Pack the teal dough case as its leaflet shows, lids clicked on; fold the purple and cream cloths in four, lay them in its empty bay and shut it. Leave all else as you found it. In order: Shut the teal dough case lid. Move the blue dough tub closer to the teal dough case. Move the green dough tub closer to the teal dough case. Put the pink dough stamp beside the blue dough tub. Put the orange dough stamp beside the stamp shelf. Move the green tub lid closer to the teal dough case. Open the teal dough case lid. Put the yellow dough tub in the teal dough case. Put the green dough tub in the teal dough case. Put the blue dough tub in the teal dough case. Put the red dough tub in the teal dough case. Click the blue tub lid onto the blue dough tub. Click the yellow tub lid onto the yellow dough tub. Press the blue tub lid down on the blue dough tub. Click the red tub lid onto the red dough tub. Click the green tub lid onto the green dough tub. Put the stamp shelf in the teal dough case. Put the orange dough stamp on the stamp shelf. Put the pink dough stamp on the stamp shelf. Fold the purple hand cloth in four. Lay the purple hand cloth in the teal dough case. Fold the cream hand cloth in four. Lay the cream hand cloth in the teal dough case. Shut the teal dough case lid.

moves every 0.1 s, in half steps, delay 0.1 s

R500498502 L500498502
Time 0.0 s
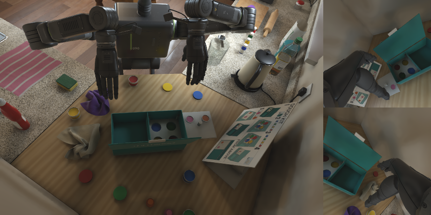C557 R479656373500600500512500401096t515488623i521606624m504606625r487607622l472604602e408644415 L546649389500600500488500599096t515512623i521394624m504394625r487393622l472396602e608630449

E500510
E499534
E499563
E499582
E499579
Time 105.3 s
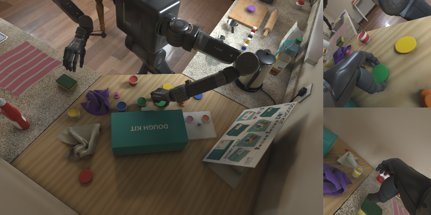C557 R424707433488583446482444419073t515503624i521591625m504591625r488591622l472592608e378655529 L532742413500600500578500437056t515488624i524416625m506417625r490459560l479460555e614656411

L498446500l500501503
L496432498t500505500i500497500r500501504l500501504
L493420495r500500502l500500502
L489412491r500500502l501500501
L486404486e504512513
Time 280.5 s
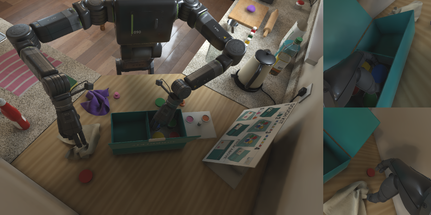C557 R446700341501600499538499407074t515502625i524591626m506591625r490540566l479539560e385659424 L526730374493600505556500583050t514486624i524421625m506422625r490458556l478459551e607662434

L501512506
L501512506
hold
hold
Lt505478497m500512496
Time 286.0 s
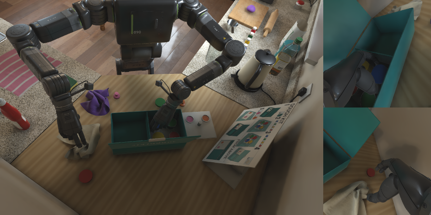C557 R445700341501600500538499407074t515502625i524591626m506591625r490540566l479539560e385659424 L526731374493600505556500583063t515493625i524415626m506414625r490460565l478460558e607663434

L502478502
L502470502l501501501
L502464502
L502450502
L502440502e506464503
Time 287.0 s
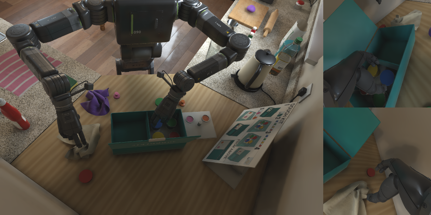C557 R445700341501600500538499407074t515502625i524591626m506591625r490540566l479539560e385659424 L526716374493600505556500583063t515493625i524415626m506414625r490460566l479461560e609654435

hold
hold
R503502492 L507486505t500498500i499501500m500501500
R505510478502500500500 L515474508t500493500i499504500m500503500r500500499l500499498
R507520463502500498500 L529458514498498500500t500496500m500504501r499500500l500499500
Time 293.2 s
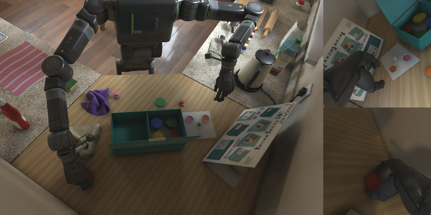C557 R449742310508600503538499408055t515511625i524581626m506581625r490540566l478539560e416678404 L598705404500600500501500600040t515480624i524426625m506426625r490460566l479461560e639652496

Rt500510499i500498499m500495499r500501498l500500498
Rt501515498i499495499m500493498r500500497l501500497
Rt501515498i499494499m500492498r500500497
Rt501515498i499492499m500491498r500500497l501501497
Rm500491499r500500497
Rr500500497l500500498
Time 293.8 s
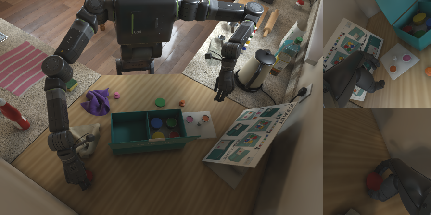C557 R449742310508600503538500408052t515514624i524580625m506580625r490540562l479540556e416679404 L598705404500600500501500600040t515480624i524426625m506426625r490460566l479461560e639652496

Rr500500497l500500498
hold
Rr500501497l500501498
R498494502
R498488502
R500478502r499501499l500501498
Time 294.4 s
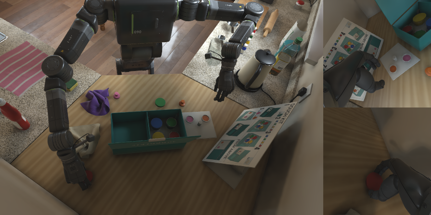C557 R449742310508600503538500408052t515513624i524580625m506580625r490541557l479541553e416678404 L598705404500600500501500600040t515480624i524426625m506426625r490460566l479461560e639652496

R500468502
R499456506500502500500
R499446512r500502499
R501432522e461466509
R502420534e450456516
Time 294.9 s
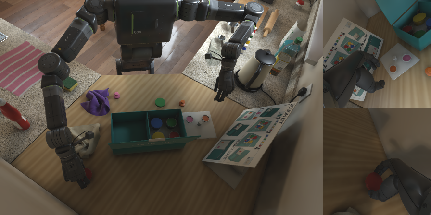C557 R449734310508600503538500407052t515513624i524580625m506580625r490542556l478542551e412675405 L598705404500600500501500600040t515480624i524426625m506426625r490460566l479461560e639652496

R504416549e443458523
R508422563502504500500
R513436578502510500500
R518450587500514500500
R521462593500516500500
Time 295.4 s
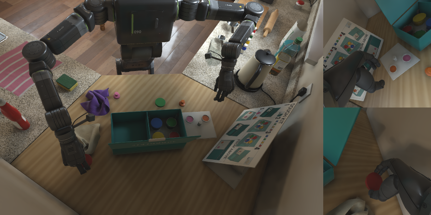C557 R451717322508600503535500406052t515513624i524580625m506580625r490543556l478542551e399666411 L598705404500600500501500600040t515480624i524426625m506426625r490460566l479461560e639652497

R523468595500516498500
R527468596502518498500 L500498502
R531470592502518498500
R546474586502522500500
R562480572502526500500e512490485
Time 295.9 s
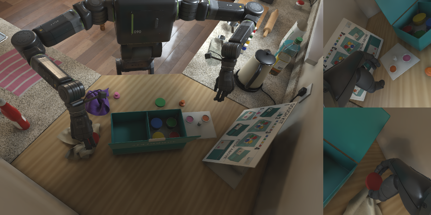C557 R456709344509600501521500402052t515513624i524580625m506580625r490543556l478542551e388663420 L598705404500600500501500600040t515480624i524426625m506426625r490460566l479461560e639652496

R582486554500532500500
R592492537500534500500
R600498526502534500500
R600500520502532500500
R601502518500532500500
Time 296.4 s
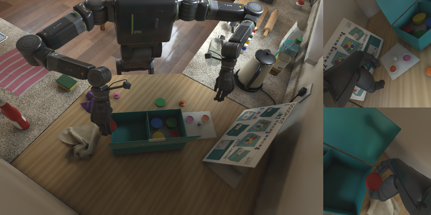C557 R475706356509600499497500400052t515513624i524580625m506580625r490543556l478542551e398663411 L598705405500600500501500600040t515480624i524426625m506426625r490460566l479461560e639652496

R598500520500532500500
R600500522500534500500e615506447
R598500522500532500500e620502456
R598500520500532500500e623500465
R596500520500532500500e628502473
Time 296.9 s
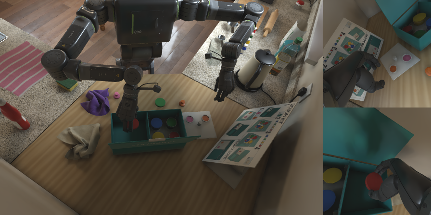C557 R499707360508600497470500405052t515513624i524580625m506580625r490543556l478542551e424665398 L598705404500600500501500600040t515480624i524426625m506426625r490460566l479461560e639652496

R596500520500532500500e625484481
R598500520500532500500e624458489
R595500514498532500500e625450497
R592504505498528500500e622468507
R583508494500522498500
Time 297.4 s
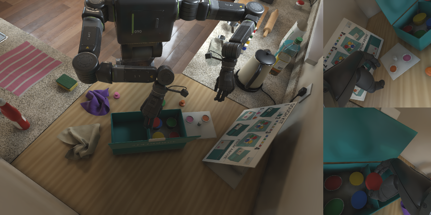C557 R522707364507600495446500416052t515513624i524580625m506580625r490543556l478542551e454660394 L598705404500600500501500600040t515480624i524426625m506426625r490460566l479461560e639652496

R576506487500514498500
R569508480500510498500
R565510476500508500500
R559516477500508500500
R547526481498506500500
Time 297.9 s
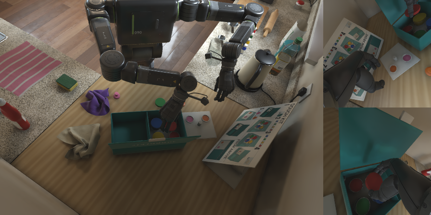C557 R541710360506600495436500423052t515513624i524580625m506580625r490543556l478542551e476660398 L598705404500600500501500600040t515480624i524426625m506426625r490460566l479461560e639653496

R527538489498504498500
R511544495
R500548500
R496548502
R496542502e509518507
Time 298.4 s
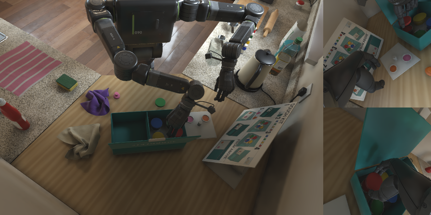C557 R548719357507600495433500425052t515513624i524580625m506580625r490543556l478542551e486665403 L598705405500600500501500600040t515480624i524426625m506426625r490460566l479461560e639653496

R498532502
R498522502
R498518504t499515498
R498510502
hold
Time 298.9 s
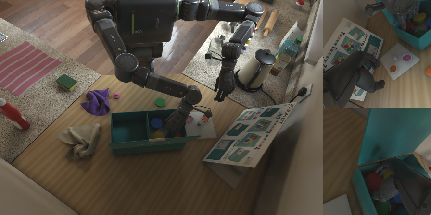C557 R548727358507600494433500425052t515513624i524580625m506580625r490543556l478542551e486668404 L598705404500600500501500600040t515480624i524426625m506426625r490460566l479461560e639652496

hold
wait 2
Rt502515498
R496496502
R494496503
hold
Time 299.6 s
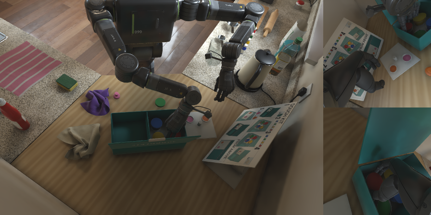C557 R548728357507600494433500425052t515513624i524580625m506580625r490543556l478542551e487669404 L598705404500600500501500600040t515480624i524426625m506426625r490460566l479461560e639652496

hold
hold
R498500502
R496504502
R496506502
R496506502
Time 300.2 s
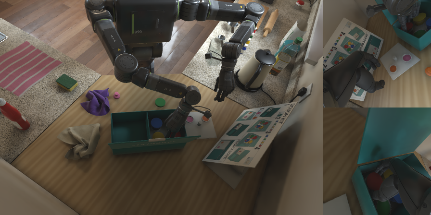C557 R547728358507600494433500425052t515513624i524580625m506580625r490543556l478542551e486669404 L598705404500600500501500600040t515480624i524426625m506426625r490460566l479461560e639652496

hold
hold
R498498502
hold
hold
R498500502
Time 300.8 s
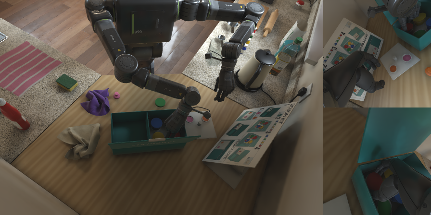C557 R547729358507600494433500425052t515513624i524580625m506580625r490543556l478542551e486670404 L598705404500600500501500600040t515480624i524426625m506426625r490460566l479461560e639652496

R498502502
R498504502
R496504502
R496506502
R496504502
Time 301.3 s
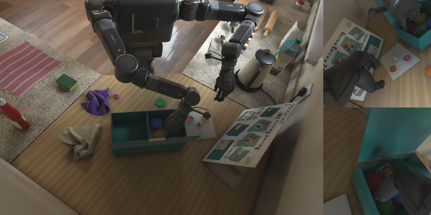C557 R547730358507600495433500425052t515513624i524580625m506580625r490543556l478542551e486670404 L598705405500600500501500600040t515480624i524426625m506426625r490460566l479461560e639652496

R498502502
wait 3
R498502502t501526495i499488499m499486496r500499501l500500501
Rt503539489i498481497m499480494
Rt503543487i498479496m499478493
R498502502t504543486i498478496m500477493
Rr500501499
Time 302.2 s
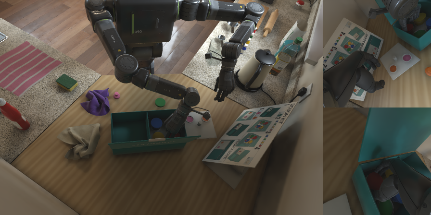C557 R547730358507600494433500425050t515514624i524579625m505579625r490542557l478542551e486670404 L598705405500600500501500600040t515480624i524426625m506426625r490460566l479461560e639652496

hold
Rt503543486
hold
hold
R498506502
R498508502
R498512502
R498514502
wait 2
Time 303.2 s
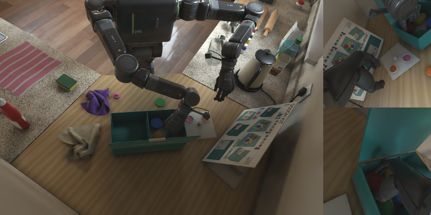C557 R547731358507600494433500425049t515514624i525579625m506579625r490543556l478542551e486671405 L598705405500600500501500600040t515480624i524426625m506426625r490460566l479461560e639652496

R498514502
R498516502
hold
R496518502
hold
hold
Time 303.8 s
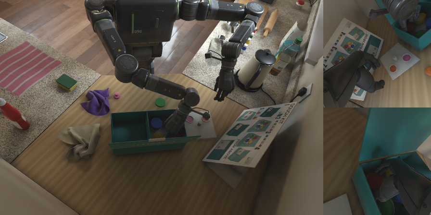C557 R547731358507600494433500425049t514515624i525579625m506579625r490543556l478542551e486671405 L598705405500600500501500600040t515480624i524426625m506426625r490460566l479461560e639652496

hold
R498516502
R498518502
R498520502t506543485l501500499
R498522502
Rt505543486i497478495m500478494
hold
